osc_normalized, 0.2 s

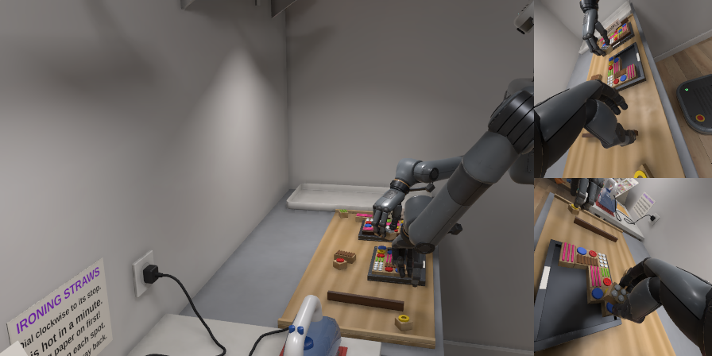R 449 -81 100, 7 9 -99, 55 83 11, 27, tips 17 25 124, 26 69 125, 6 69 124, -14 43 56. L 351 242 106, -2 7 -100, -40 92 8, 43, tips 17 -17 124, 26 -76 125, 6 -76 125, -13 -40 67. Base. Camera 280 1515 709, 33 -91 -26, -94 -33 -3

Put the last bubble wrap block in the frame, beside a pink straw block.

[-0.157, 0.112, 0.000, 0.039, -0.020, 0.340, 0.74, 0.000, 0.000, 0.000, 0.000, 0.000, 0.000, 0.000, 0.000, 0.000, 0.000, 0.000, 0.000, -0.007, 0.284, -0.008, -0.041, -0.022, 0.147, 0.11, 0.000, 0.000, 0.000, 0.000, -0.013, -0.002, 0.000, -0.011, -0.002, 0.000, 0.000, 0.000, 0.000, 0.000, 0.000]
